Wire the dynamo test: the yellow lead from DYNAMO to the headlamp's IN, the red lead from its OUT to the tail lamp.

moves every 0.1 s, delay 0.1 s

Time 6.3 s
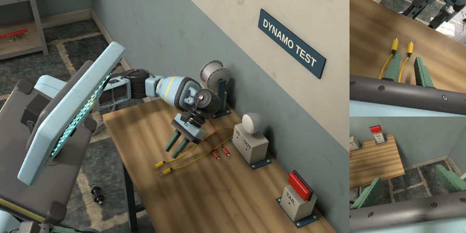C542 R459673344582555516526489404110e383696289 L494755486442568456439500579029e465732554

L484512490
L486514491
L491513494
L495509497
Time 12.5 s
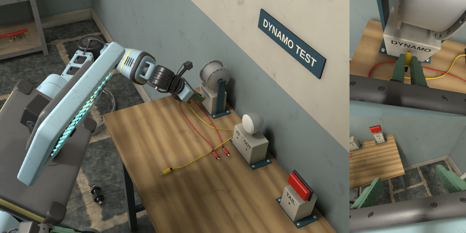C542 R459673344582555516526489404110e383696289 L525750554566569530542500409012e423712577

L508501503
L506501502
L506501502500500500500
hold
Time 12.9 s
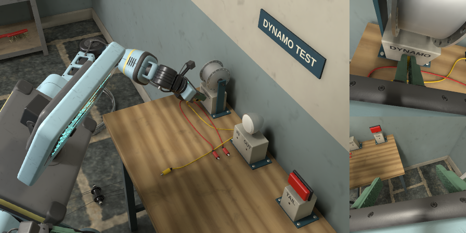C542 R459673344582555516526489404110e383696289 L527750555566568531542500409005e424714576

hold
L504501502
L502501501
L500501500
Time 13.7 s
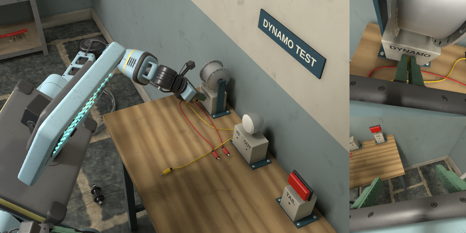C542 R459673344582555516526489404110e383696289 L527750555566568531542500409005e424713577

hold
hold
hold
hold
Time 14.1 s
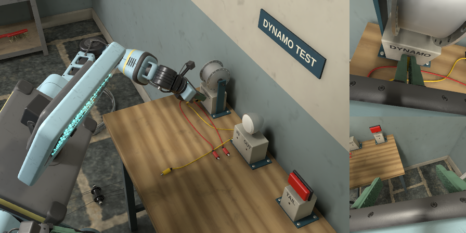C542 R459673344582555516526489404110e383696289 L527750555566568531542500409005e424713577

L499500500500500500513
hold
hold
hold
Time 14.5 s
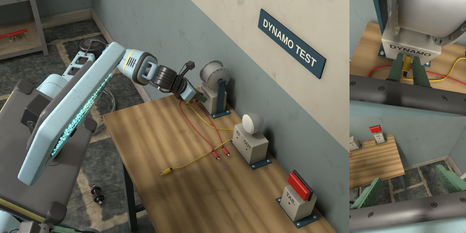C542 R459673344582555516526489404110e383696289 L527750555566568531542500409022e424713577

hold
L498500499
L496500498
L495500497
L495500497
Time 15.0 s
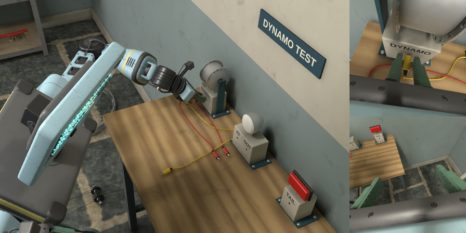C542 R459673344582555516526489404110e383696289 L526750555566568531542500409022e423713577

hold
L498500500
hold
L500500500
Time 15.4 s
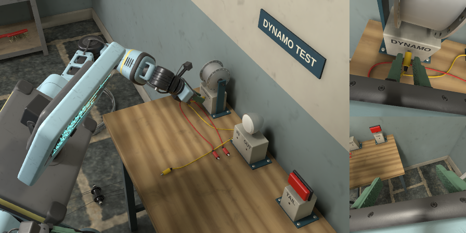C542 R459673344582555516526489404110e383696289 L525750554566568531542500409022e423712577

hold
hold
L500502500
L500503500500500500478
L500503500
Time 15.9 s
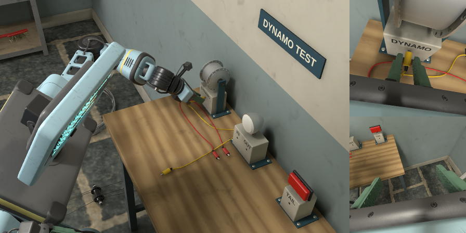C542 R459673344582555516526489404110e383696289 L525751554566568531542500409022e422712577

hold
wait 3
L503501501
L505501502
L507501503
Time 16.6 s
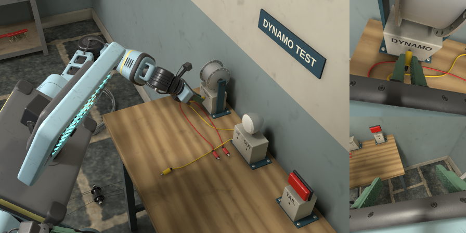C542 R459673344582555516526489404110e383696289 L525751554566568531542500409012e423712577

L509501504
L510501505
L511501505
L512501506
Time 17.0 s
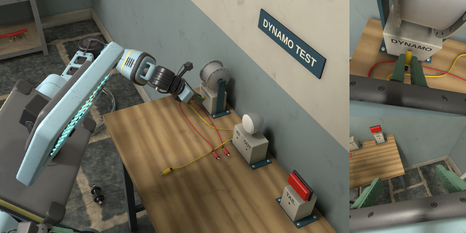C542 R459673344582555516526489404110e383696289 L525751554565569531542500409012e423713577

L513501506
hold
hold
L511501505
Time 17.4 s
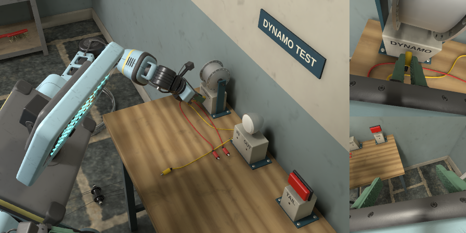C542 R459673344582555516526489404110e383696289 L526751554565570531542500409012e424713577

L512501506
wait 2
L513502506
hold
L513503506
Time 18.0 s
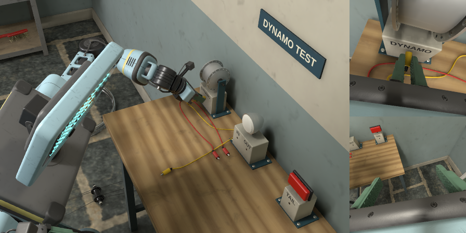C542 R458673344582555516526489404110e383696289 L526751554565570531542500409013e424714576

L514503506
hold
L513503506
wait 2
L508503503
L503503501
L501503500
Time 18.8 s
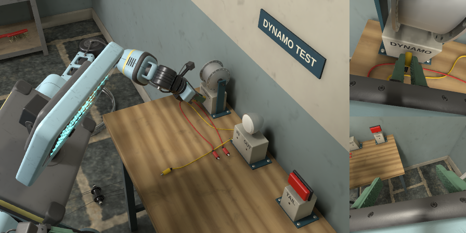C542 R459673344582555516526489404110e383696289 L526751555565570531542500409013e425714576

L500503499
L500503499
hold
hold
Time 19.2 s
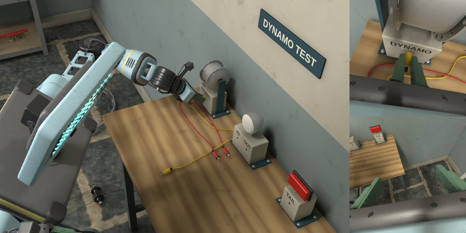C542 R459673344582555516526489404110e383696289 L526751555566568531542500409013e424713577

L499501499
L499500499
L499499499
hold
hold
L498499499500500500515
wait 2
